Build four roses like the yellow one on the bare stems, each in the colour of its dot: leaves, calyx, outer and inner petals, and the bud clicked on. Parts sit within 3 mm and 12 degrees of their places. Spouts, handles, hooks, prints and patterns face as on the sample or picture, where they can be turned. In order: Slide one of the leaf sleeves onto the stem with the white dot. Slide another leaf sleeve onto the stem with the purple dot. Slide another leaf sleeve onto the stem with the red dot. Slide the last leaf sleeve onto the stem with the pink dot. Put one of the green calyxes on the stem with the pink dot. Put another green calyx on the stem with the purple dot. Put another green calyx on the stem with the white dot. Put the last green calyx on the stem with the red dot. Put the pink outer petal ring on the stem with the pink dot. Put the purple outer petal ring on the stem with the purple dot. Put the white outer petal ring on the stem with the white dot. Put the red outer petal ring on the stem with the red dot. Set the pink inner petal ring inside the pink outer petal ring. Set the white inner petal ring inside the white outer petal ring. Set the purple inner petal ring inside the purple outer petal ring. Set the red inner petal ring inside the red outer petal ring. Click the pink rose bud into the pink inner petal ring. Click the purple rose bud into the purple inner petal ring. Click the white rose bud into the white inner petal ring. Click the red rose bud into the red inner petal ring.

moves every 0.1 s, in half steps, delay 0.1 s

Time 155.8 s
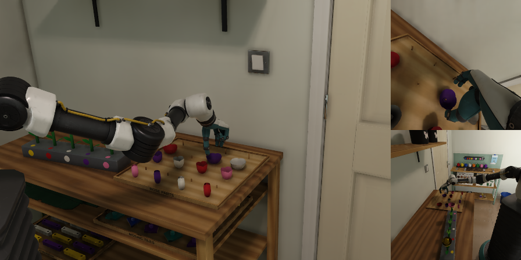C521 R508656599500600500554500584068t514505624i523588625m506588625r490540566l479539559e457606506

hold
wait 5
R498496498
hold
hold
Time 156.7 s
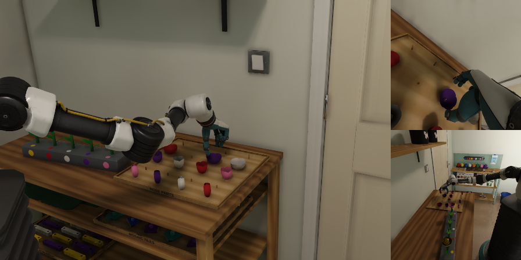C521 R508656599500600500554500584068t514505624i523588625m506588625r490540566l479539559e457606506

hold
R496508497
R498522498
R498530498
R498528498
